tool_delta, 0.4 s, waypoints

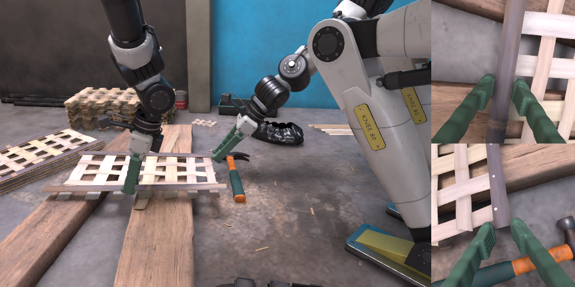R 10 459 900, -59 81 6, 8 -1 100, 21. L -210 440 701, -32 95 3, 1 -3 100, 25. Camera 535, 0 42 91, 100 0 0

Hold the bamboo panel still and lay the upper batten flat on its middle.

R500500500500500500479 L511564489499500502475
